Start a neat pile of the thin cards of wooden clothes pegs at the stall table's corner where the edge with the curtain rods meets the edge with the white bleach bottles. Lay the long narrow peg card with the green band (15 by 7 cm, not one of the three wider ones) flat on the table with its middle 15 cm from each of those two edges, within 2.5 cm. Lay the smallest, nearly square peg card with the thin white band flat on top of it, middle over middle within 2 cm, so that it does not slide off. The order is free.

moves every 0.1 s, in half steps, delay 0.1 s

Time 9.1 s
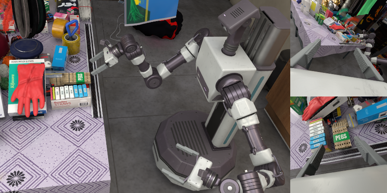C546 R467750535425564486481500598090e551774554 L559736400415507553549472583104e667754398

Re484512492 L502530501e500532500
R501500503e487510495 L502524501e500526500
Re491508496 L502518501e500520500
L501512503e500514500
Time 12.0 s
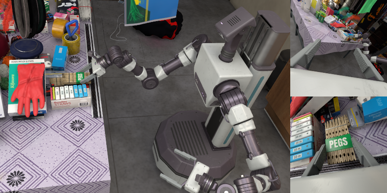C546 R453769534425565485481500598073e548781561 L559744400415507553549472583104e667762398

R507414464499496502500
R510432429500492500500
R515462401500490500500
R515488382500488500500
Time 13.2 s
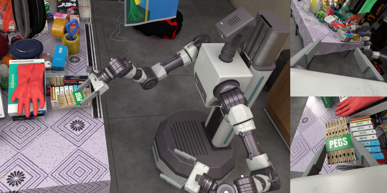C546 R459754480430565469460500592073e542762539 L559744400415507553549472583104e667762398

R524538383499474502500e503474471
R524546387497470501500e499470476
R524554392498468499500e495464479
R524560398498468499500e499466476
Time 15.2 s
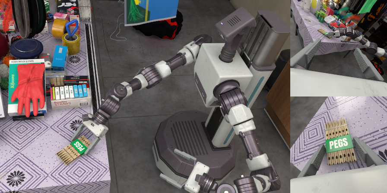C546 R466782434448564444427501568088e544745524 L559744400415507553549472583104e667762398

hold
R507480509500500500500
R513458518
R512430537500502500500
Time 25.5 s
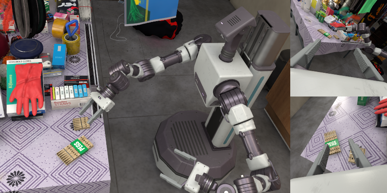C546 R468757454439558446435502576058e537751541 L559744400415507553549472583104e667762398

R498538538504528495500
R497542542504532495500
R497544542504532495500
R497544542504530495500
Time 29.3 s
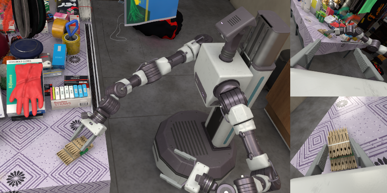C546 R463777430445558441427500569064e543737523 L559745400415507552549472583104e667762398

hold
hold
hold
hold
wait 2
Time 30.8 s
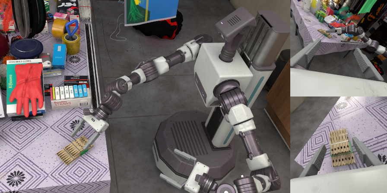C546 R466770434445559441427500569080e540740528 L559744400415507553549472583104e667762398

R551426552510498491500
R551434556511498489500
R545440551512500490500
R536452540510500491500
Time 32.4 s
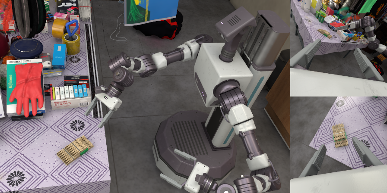C546 R479752448451569447427500569080e537735533 L559744400415507553549472583104e667762398

hold
hold
hold
hold
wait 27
done
